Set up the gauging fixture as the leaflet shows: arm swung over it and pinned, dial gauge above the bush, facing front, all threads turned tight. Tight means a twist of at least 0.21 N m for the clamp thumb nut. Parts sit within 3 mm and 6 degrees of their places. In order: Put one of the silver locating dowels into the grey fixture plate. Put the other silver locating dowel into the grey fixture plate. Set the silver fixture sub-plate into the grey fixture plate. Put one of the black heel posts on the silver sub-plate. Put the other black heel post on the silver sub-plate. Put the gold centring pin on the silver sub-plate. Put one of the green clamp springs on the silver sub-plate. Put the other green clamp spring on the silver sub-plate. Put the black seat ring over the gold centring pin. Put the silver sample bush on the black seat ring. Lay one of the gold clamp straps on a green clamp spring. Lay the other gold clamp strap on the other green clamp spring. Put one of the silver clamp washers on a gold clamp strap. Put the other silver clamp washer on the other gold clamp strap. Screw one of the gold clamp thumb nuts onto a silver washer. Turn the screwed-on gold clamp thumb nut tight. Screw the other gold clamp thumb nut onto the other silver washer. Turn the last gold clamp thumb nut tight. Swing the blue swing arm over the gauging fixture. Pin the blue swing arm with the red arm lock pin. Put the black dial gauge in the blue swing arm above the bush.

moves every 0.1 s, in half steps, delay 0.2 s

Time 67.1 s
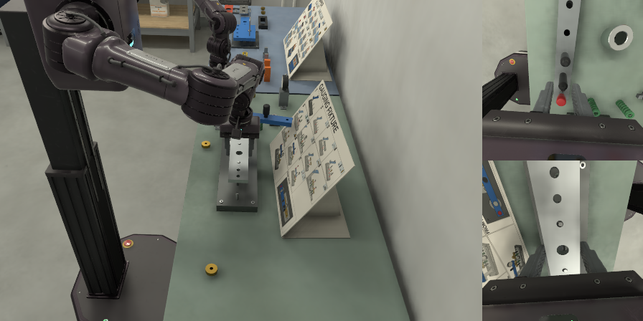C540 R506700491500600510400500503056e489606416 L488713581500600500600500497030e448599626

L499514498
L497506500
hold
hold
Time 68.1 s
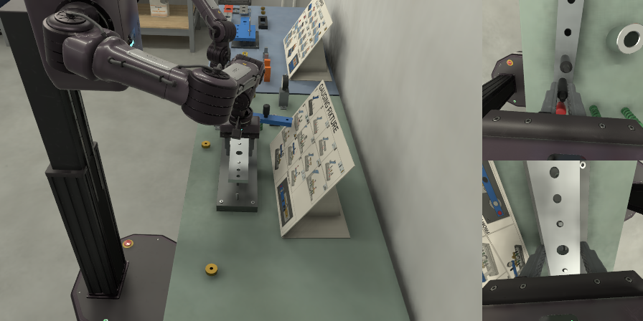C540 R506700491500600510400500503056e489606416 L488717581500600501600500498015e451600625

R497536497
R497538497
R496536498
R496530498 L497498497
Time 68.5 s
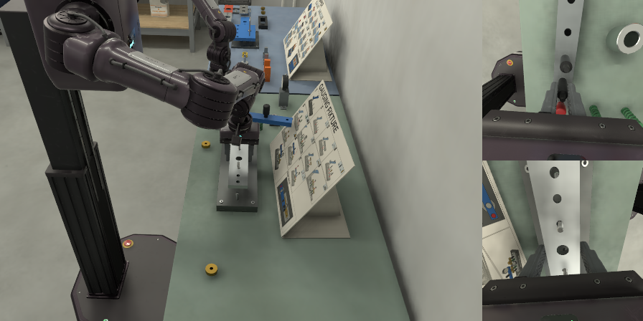C540 R506708490500600510400500503056e488611418 L488717581500600501600500498015e451600625

R496524498
R496520498
R499520498
R499520498
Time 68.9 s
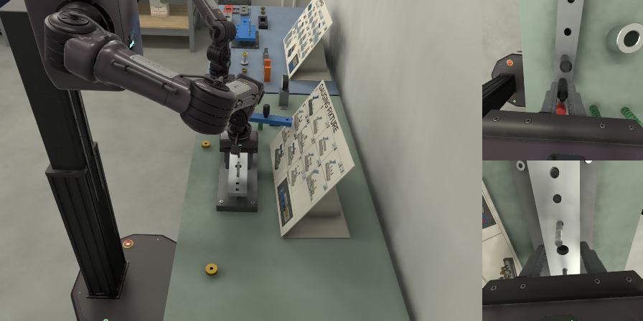C540 R506715491500600510400500503056e488614419 L488717581500600501600500498015e451600625

R497518497
R497518497500500500510
R496510498
R497502500
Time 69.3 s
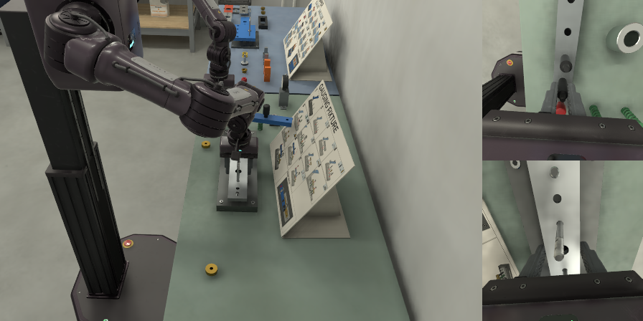C540 R506720490500600510400500503056e487617420 L488717581500600501600500498015e451600625

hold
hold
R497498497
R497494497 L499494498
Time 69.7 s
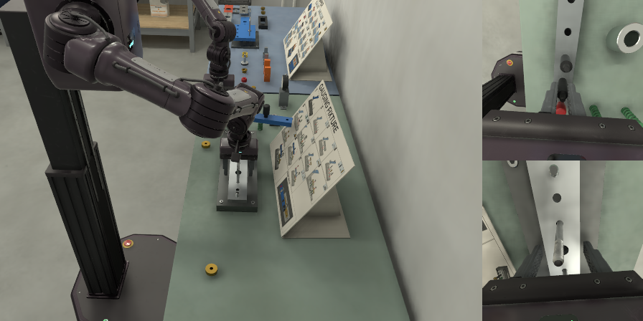C540 R506720491500600510400500503066e487617421 L488717581500600501600500498015e451600625

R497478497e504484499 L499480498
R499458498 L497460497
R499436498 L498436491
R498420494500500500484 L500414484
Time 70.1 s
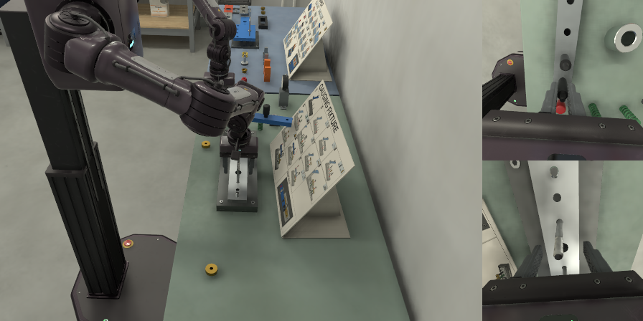C540 R506716491500600510400500503066e488614420 L488713581500600501600500498015e449599625

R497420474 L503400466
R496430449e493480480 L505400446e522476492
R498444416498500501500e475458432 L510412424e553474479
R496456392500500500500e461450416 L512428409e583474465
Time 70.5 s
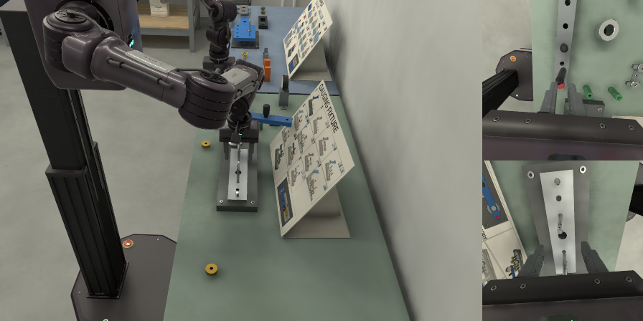C540 R506699486500600509400500503050e487607412 L489693574501600500600499498005e447594626

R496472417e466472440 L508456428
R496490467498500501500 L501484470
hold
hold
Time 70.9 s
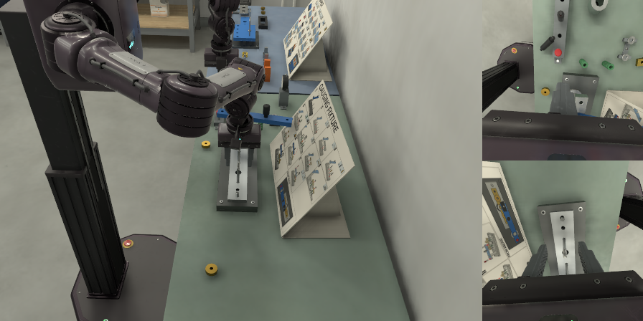C540 R506693469500600509400500503050e480600399 L492683560500600501600500498000e458591621

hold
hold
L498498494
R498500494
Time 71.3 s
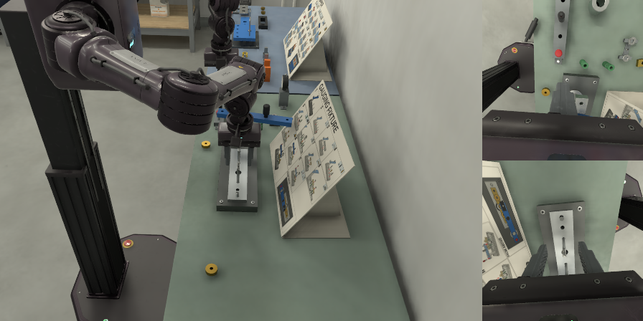C540 R506693471500600508400500503050e481600400 L491683562500600501600500498000e458591621

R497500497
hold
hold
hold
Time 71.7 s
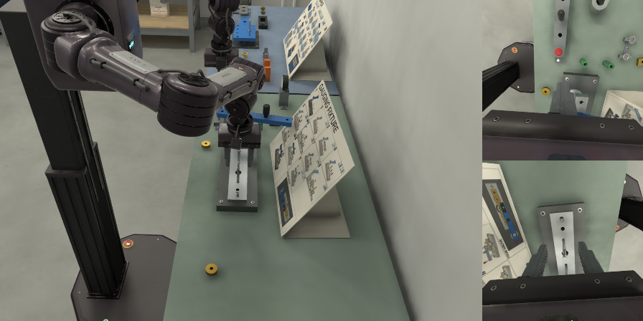C540 R506693470500600508400500503050e481600399 L491683561500600501600500498000e458591621

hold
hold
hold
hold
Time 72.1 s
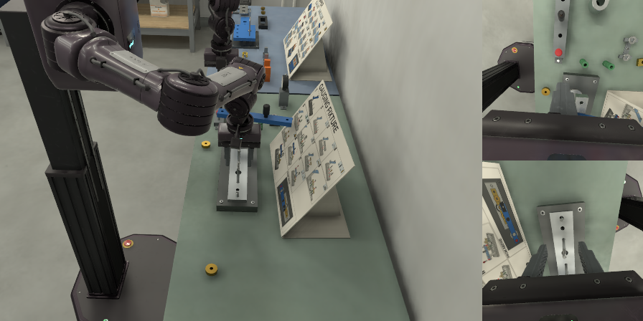C540 R506693470500600508400500503050e481600399 L491683561500600501600500498000e458591621

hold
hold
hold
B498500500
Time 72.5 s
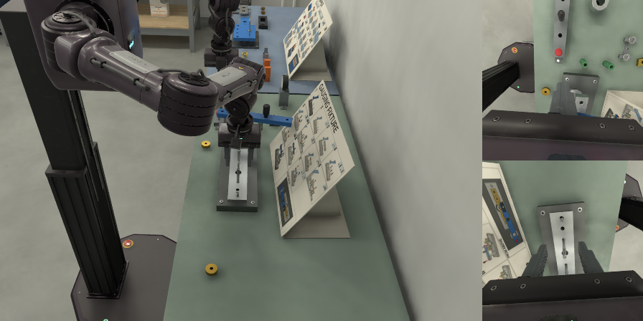C540 R506693470500600508400500503050e481600399 L491683561500600501600500498000e458591621

B492500500
B481500500
B470500500
B460500500
B451500500
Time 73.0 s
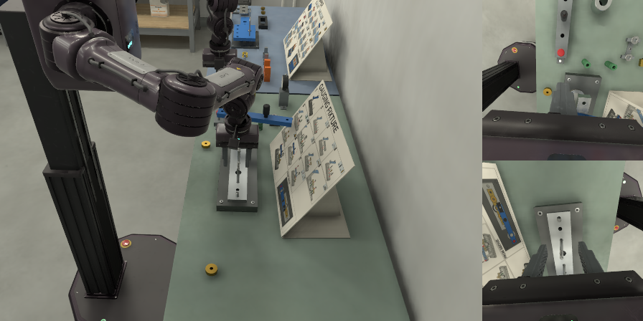C540 R501694470499600508400499503050e473600399 L487684561500600501600500498000e450591622

B444500500
B439500500
B436500499
B435500499
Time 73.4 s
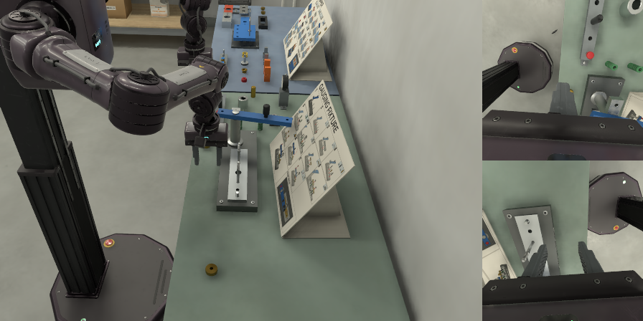C540 R478693471500600508400500503050e449600400 L463683562500600501600500498000e426591622

B435500500
B437500500
B442500500
B448500500
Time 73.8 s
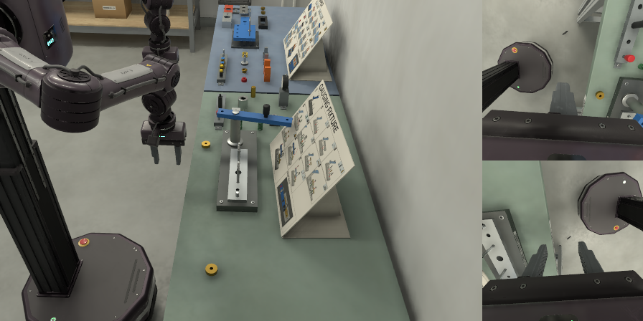C540 R449693471500600508400500503050e420600401 L435683562500600501600500498000e398591623

B455500500
B465500500
B475500500
B486500500
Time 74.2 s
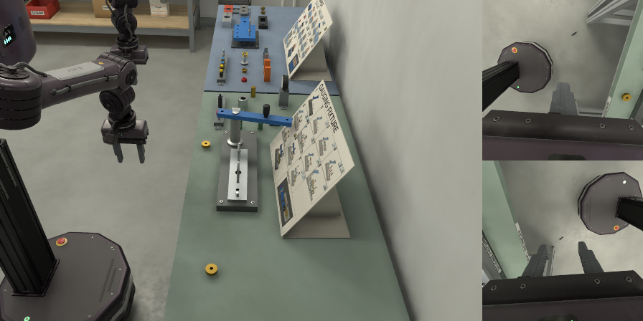C540 R427693472500600508400500503050e400600402 L412683563501600501600499498000e379591623

hold
hold
B500500500
R496500498 L496500498
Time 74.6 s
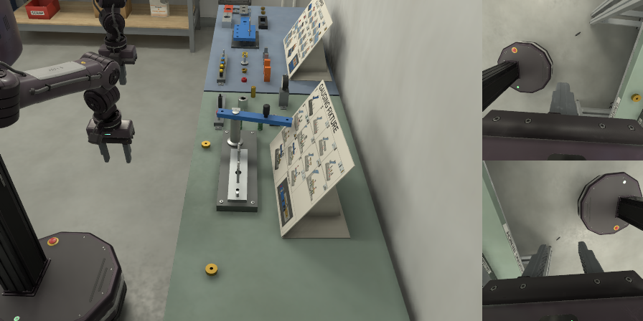C540 R422693472500600508400500503050e397600402 L408683563500600501600500498000e375591623

R492504499e500508500 L492504499e502508499
R492512499e501516502 L492512499e502516499
R496520498e501522502 L496520498e503522497
R502526499e501528502 L502526499e506526498
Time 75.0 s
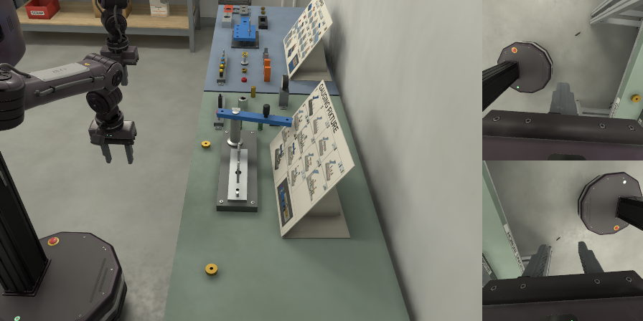C540 R422695472500600508400500503050e397602401 L408685563500600501600500498000e374592623

R502532499e501534502 L502530499e503532497
R499538498e501540502 L499538498e503540497
R496542498e501546502 L496542498e502546499
R497546500e501548502 L497546500e503546497
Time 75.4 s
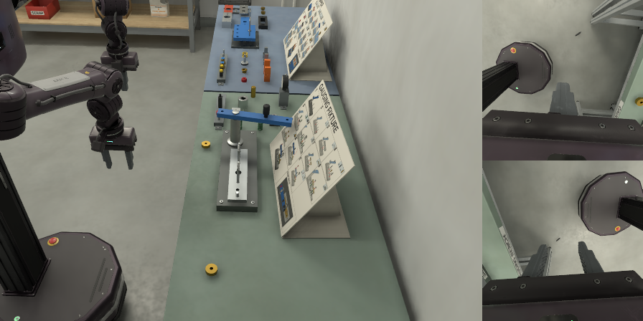C540 R422701472500600508400500503050e397609401 L408691563500600501600500498000e375600623

R497554500e502552506 L497552500e503546497
R497554500e503550503 L499552498e506548498
R499548498e501546502 L499548498e506548498
R499540498e501542502 L497542500e503544497
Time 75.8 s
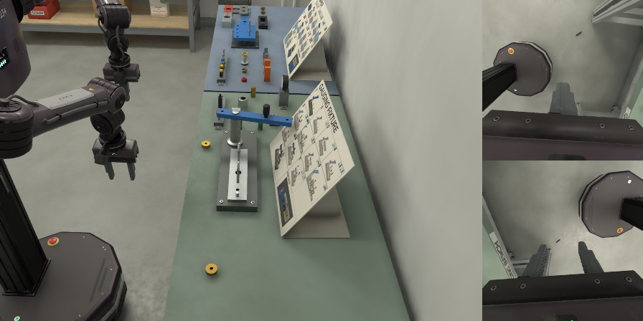C540 R422713472500600508400499503050e397620402 L408703563500600501600500498000e375610623

R497542497e501544502 L497542500e502542499
R496542498e501546502 L496542498e503544497
R497542500e501546502 L497542497e503546497
R499542498e501544502 L499542498e503544497
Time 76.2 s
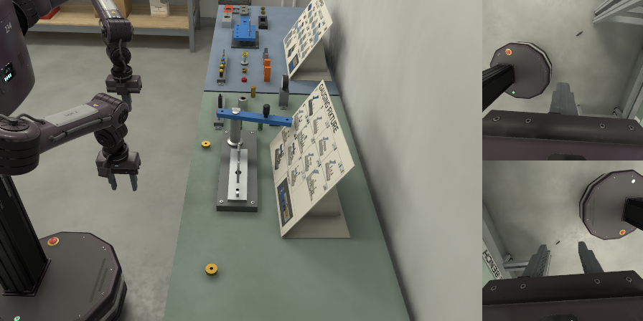C540 R422723472500600508400500503050e397630402 L408713563500600501600500498000e375620623

R499544498e501544502 L497542500e503544497
R499544498e501546502 L497542500e503544497
R499544498e501546502 L497544500e503546497
R497544500e501546502 L499544498e503546497
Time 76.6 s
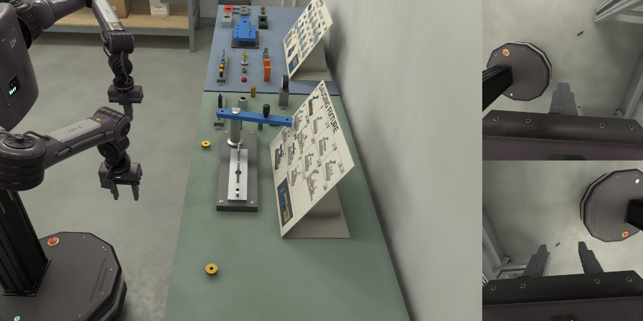C540 R422733472500600508400500503050e397640402 L408723563500600501600500498000e375630623

R497546500e501546502 L499546498e503546497
R499542498e501544502 L499542498e503544497
R499542498e501544502 L497542500e503544497
R499544498e501546502 L499542498e503546497
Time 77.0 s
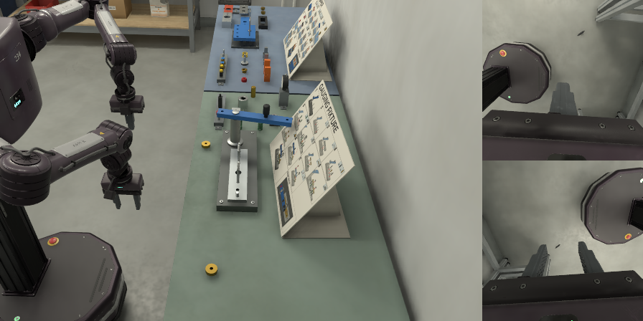C540 R422743472500600508400500503050e397650402 L408733563500600501600500498000e375640623

R497546500e501548502 L499544498e503546497
R497544500e501546502 L497544500e503546497
R499544498e501546502 L497544500e503544497
R499542498e501546502 L499544498e503544497
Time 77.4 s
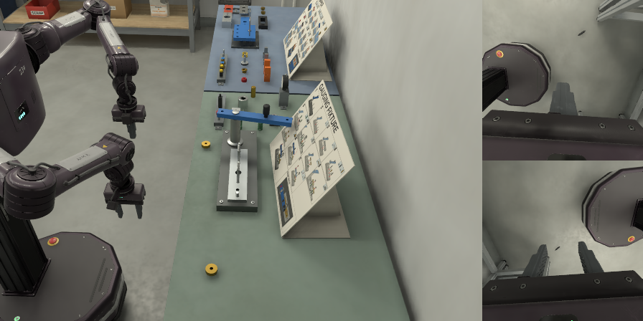C540 R422753472500600508400500503050e397660402 L408743563500600501600500498000e375650623

R499542498e501546502 L499542498e503546497
R499542498e501544502 L499542498e502546499
R499544498e501546502 L497544500e502544499
R497544500e501546502 L497542500e502544499
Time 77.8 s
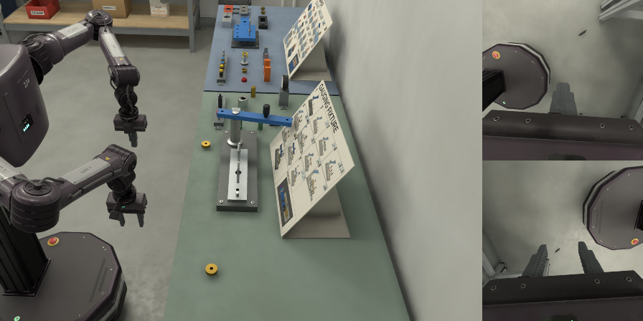C540 R422763472500600508400500503050e397670402 L408753563500600501600500498000e375660623

R497544500e501544502 L499542498e503544497
R499542498e501544502 L499542498e503544497
R499544498e501546502 L499544498e503546497
R497544500e501546502 L497544500e502546499
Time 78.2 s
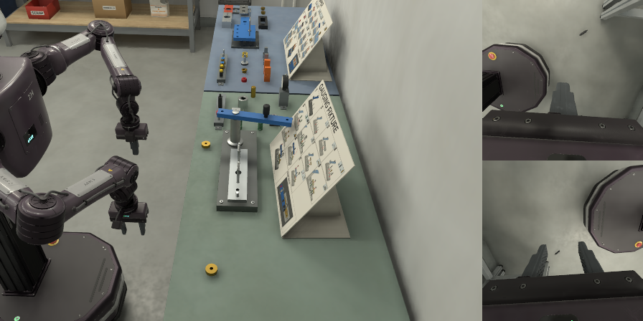C540 R422773472500600508400500503050e397680402 L408763563500600501600500498000e375670623

R497544500e501546502 L497544500e502546499
R500542500e501546502 L500542500e502544499
R500542500e501546502 L500542500e503544497
R497538500e501542502 L499538498e502542499
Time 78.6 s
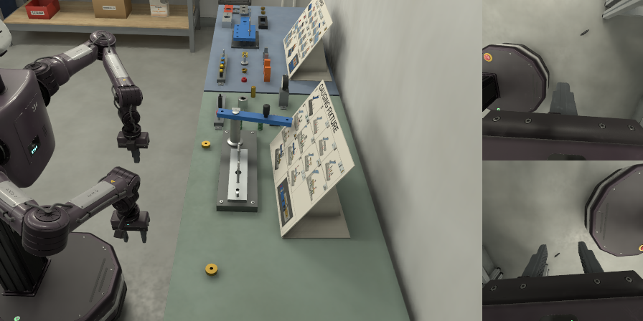C540 R422783472500600508400500503050e397690402 L407773563500600501600500498000e375680623

R497532500e500540500 L497532500e500542500
R499526498e500532500 L497526500e500534500
R499520498e501522502 L499520498e503522497
R499514498e501514502 L499512498e506514495
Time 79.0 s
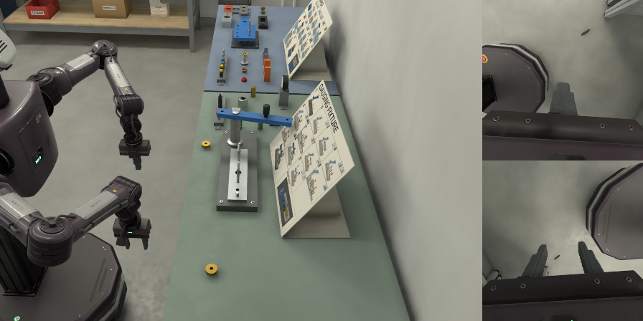C540 R422791472500600508400500503050e397698402 L407781563500600501600500498000e374689623

Re500508500 L499506498
hold
hold
hold
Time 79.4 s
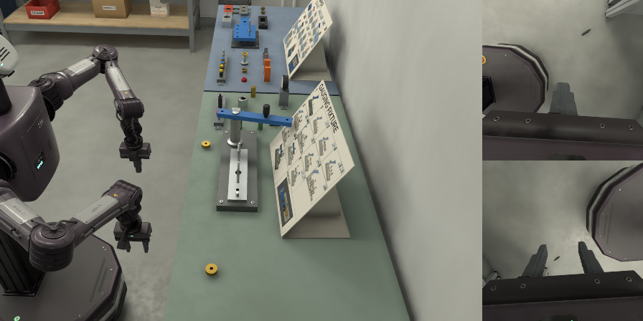C540 R422793472500600508400500503050e397700401 L408783563500600501600500498000e375691623

R498502501 L497502500
R498506501 L497506500
R499514498e501514502 L499512498e503514500
R499520498e500524500 L499518498e503522497
R499524498e500528500 L499524498e502526499
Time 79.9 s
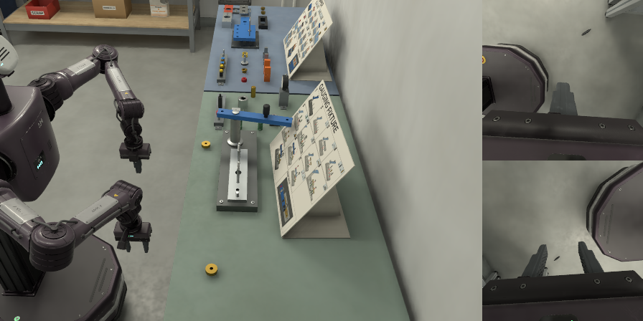C540 R422794472500600508400500503050e397701402 L407784563500600501600500498000e375692623

R499528498e501532502 L500530500e503532500
R497536500e501538502 L500536500e502538499
R498542501e501544502 L497542500e502542499
R500548500e501548502 L497546500e503546497
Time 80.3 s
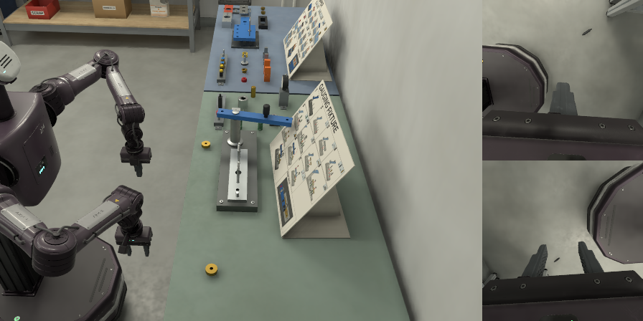C540 R422800472500600508400500503050e397708402 L408791563500600501600500498000e375699623

R499552498e501550502 L499550498e504548499
R497554500e501550502 L499554498e506548498
R499550498e501548502 L500550500e503548497
R499546498e501548502 L500546500e502546499
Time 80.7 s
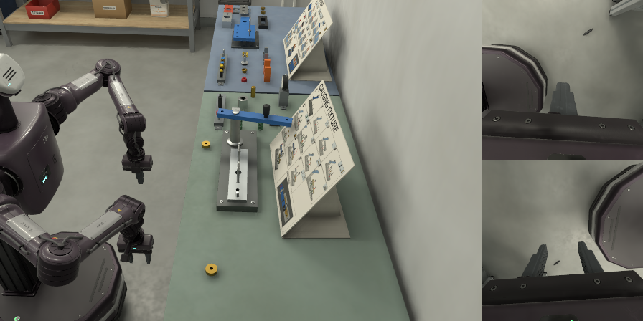C540 R422812472500600508400500503050e397719402 L407802563500600501600500498000e375709623

R499542498e500546500 L497542500e502544499
R499540498e501544502 L499540498e502544499
R500544500e501546502 L499544498e502546499
R500546500e501546502 L497546500e502546499
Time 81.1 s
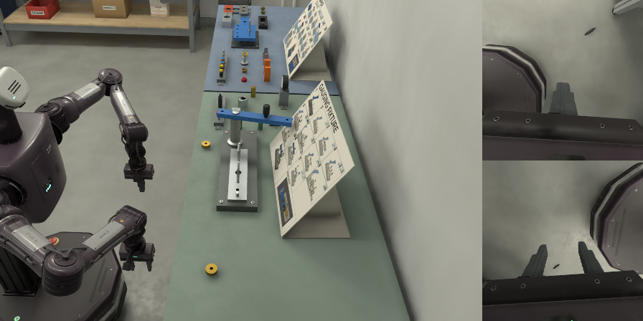C540 R422822472500600508400500503050e397729402 L407812563500600501600500498000e375719623

R499544498e501546502 L498544501e502546499
R499544498e500546500 L500542500e502544499
R499544498e501546502 L499544498e503544497
R500542500e501544502 L499540498e502544499
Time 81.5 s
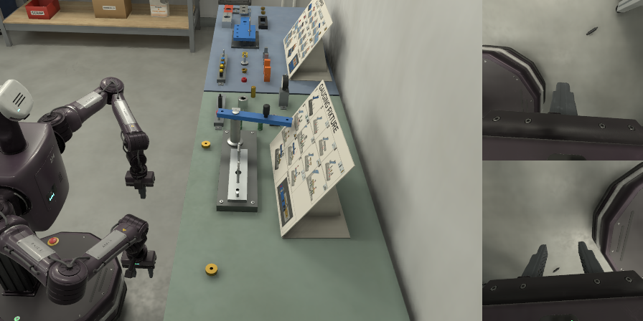C540 R422832472500600508400500503050e397739402 L407822563500600501600500498000e375730623

R500542500e501544502 L500542500e502546499
R499544498e501546502 L500544500e502546499
R499546498e500548500 L499546498e503546497
R497542500e500546500 L499542498e502544499
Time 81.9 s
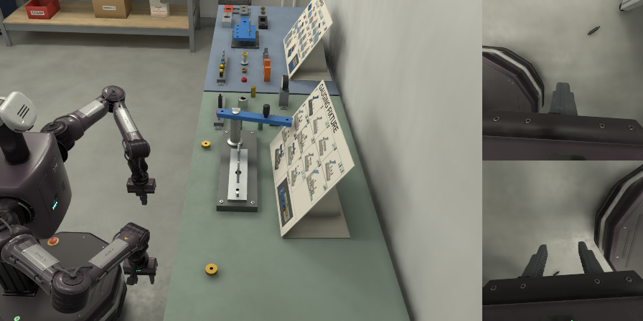C540 R422842472500600508400500503050e397749402 L408832563500600501600500498000e375740623

R500542500e501544502 L497542500e502544499
R500544500e501546502 L498542501e502544499
R497544500e501546502 L500544500e502546499
R499544498e501546502 L500544500e502546499
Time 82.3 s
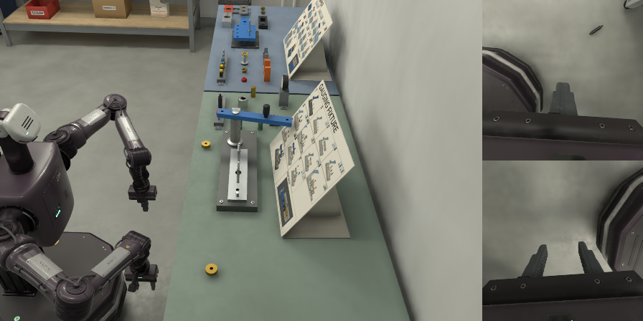C540 R422852472500600508400500503050e397759402 L407842563500600501600500498000e375749623

R500544500e501546502 L499542498e502546499
R500546500e501548502 L499544498e502546499
R500544500e501546502 L497544500e502546499
R499544498e500546500 L500544500e502544499
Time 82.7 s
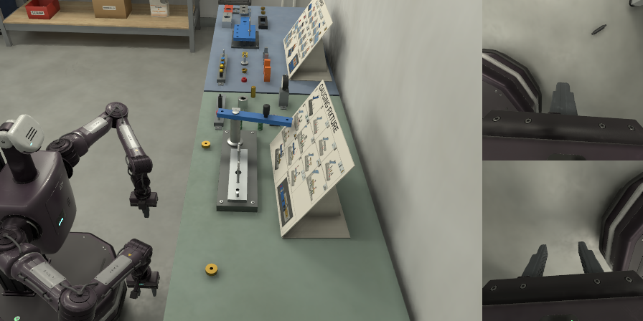C540 R422862472500600508400500503050e397769402 L407852563500600501600500498000e375760623

R497542500e500544500 L500542500e502544499
R500542500e501544502 L500542500e502544499
R500544500e501546502 L499544498e502544499
R500542500e500546500 L499542498e502544499
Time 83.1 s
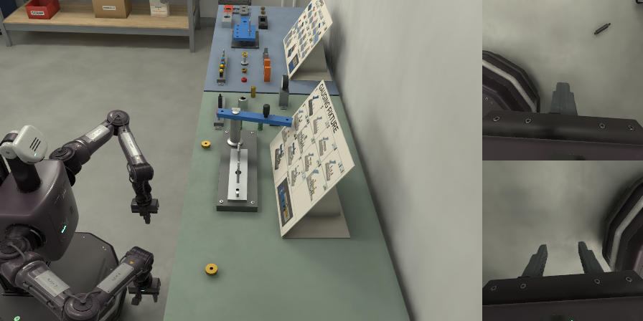C540 R422872472500600508400500503050e397779402 L407862563500600501600500498000e375769623

R499542498e500546500 L500542500e502546499
R499544498e500546500 L500544500e502546499
R500544500e501546502 L498544501e502544499
R500540500e501544502 L500538500e500544500
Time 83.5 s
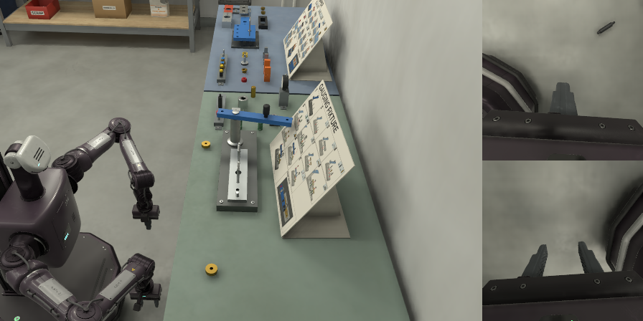C540 R422882472500600508400500503050e397789402 L408872563500600501600500498000e375779623

R500534500e500540500 L499534498e500542500
R500528500e500534500 L497528500e500536500
R498522501e500526500 L500522500e500526500
R498514501e501518502 L500516500e502516499
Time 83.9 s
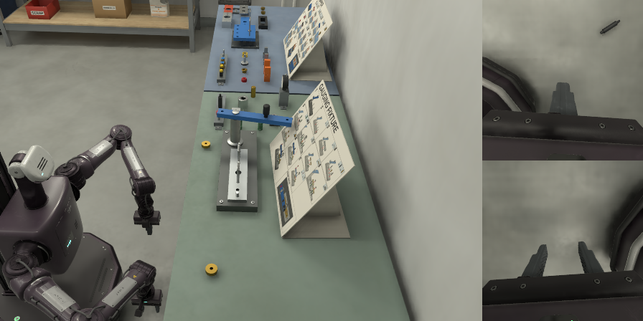C540 R422890472500600508400500503050e397798402 L407880563500600501600500498000e375788623

R500508500 L500508500e503510497
hold
hold
hold
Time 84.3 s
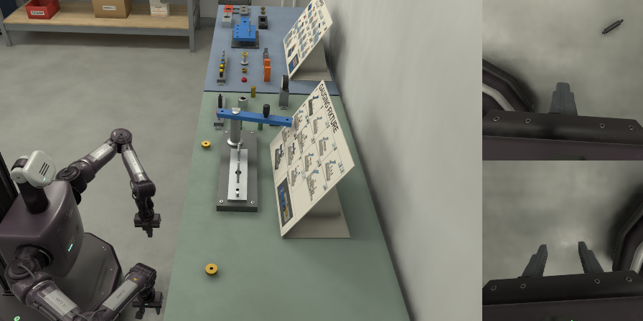C540 R422893472500600508400500503050e397800402 L407883563500600501600500498000e375791623

L512512508500506500536
L527526519500514500500
L547542534500526500500
L564554546500536500500
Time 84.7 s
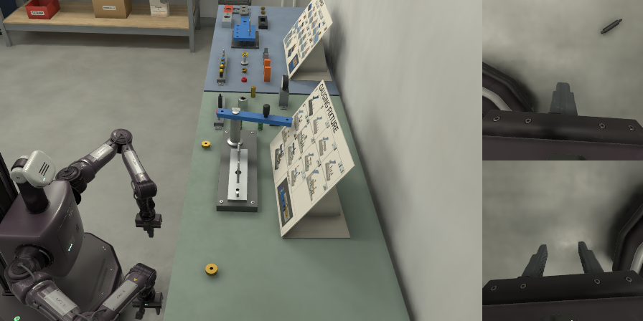C540 R422893472500600508400500503050e397800402 L410886565500600501600500493000e375791623

L572564552500542500500
L577570555499544498500
L581572557499544498500e536512475
L580572556500542497500
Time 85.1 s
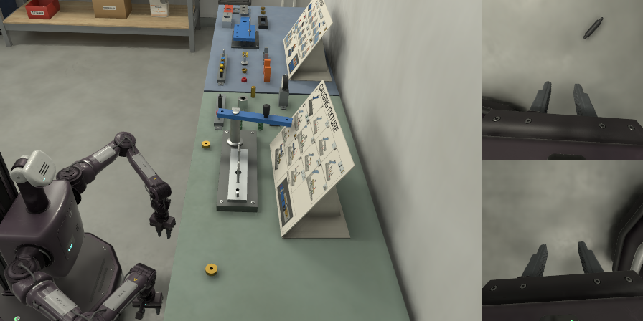C540 R422893472500600508400500503050e397800402 L426900576500600500593501463036e379795621

L575576552500542497500
L567582549500544500500
L554580536499544498500
L536574522500540497500
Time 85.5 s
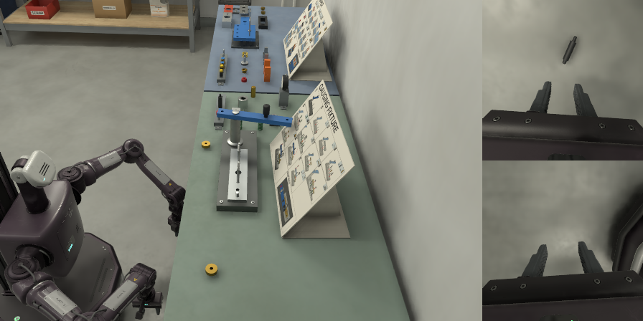C540 R422893472500600508400500503050e397800402 L442918588499600500576501435036e390801612

L519558513500530497500
L508538504500518497500
L503518500502508499500e502522490
hold
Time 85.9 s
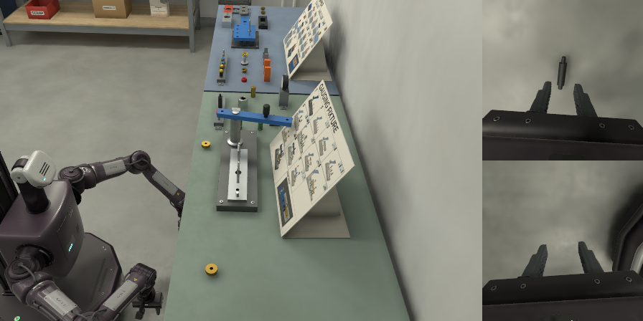C540 R422893472500600508400500503050e397800402 L447931592500600500559500419036e395808605

hold
L500496500499500498500
hold
L499498498
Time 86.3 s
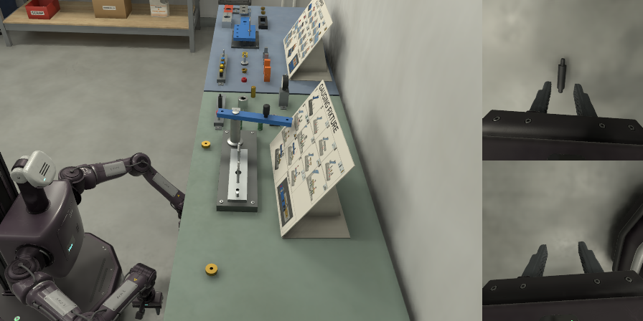C540 R422893472500600508400500503050e397800402 L447931592500600500558500419036e395809605

L500502497500500500497
L501518502500500500497
L501534504500498500497
L499540506
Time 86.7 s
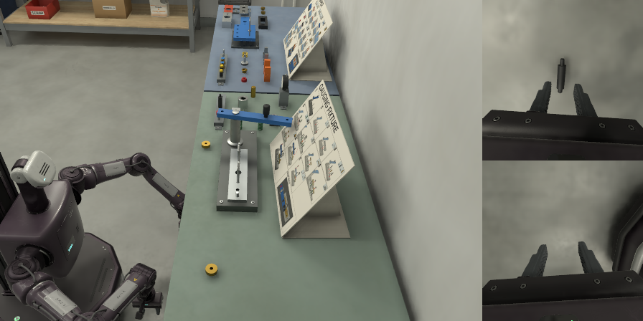C540 R422893472500600508400500503050e397800402 L447933592500600500558499419036e395811604

L501536504
L500522503
hold
hold
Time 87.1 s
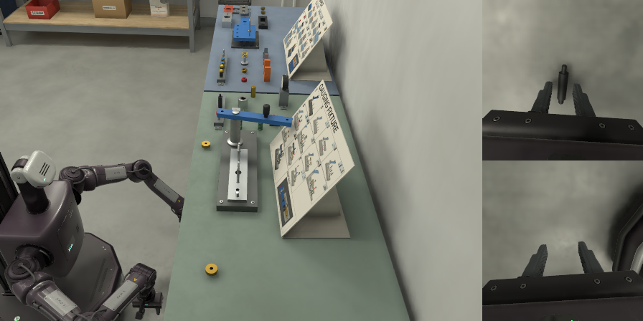C540 R422893472500600508400500503050e397800402 L447941593500600500559500419033e396816600

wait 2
L502498499
hold
L500498500
hold
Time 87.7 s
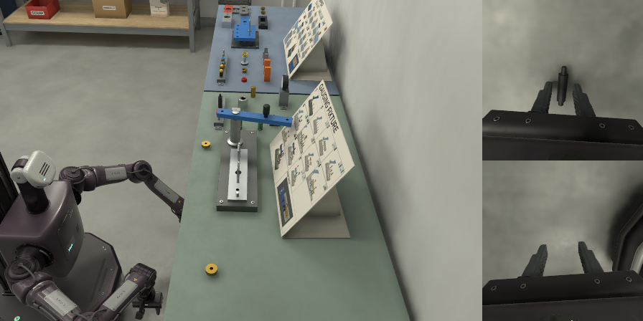C540 R422893472500600508400500503050e397800402 L448941593500600500559500419033e396816600

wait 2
L500500500
L500504500
L498508501
L498506501
hold
